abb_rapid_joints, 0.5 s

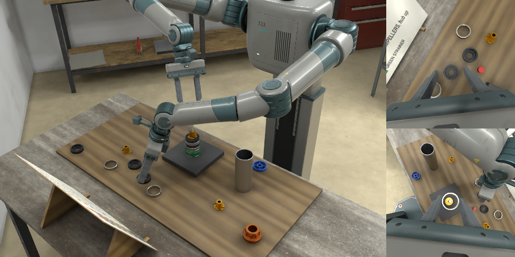R joints 116 35 -111 120 -86 55 29, 566 -63 1133, 23 32 -92, 82 -58 0, 51. L joints 84 2 -97 58 -92 57 2, 768 -119 954, 22 -32 -92, -82 -57 0, 78. Torso joints 787. Base. Camera 1461 748 1913, -60 -54 -58, -65 76 -4
T_ROB_R: MoveAbsJ [115.8,34.7,-111.0,119.8,-85.9,54.6,29.3], vmax, fine, tool0;
T_ROB_R: g_MoveTo 50.9;
T_ROB_L: MoveAbsJ [84.1,2.3,-97.5,58.5,-91.7,57.5,1.7], vmax, fine, tool0;
T_ROB_L: g_MoveTo 77.9;
Set_torso [786.8];
Set_base [0.0,0.0,0.0];

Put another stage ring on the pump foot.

T_ROB_R: MoveAbsJ [115.8,34.8,-111.0,119.8,-85.9,54.6,29.2], vmax, fine, tool0;
T_ROB_R: g_MoveTo 40.9;
T_ROB_L: MoveAbsJ [83.7,2.0,-97.8,58.2,-92.4,56.8,2.4], vmax, fine, tool0;
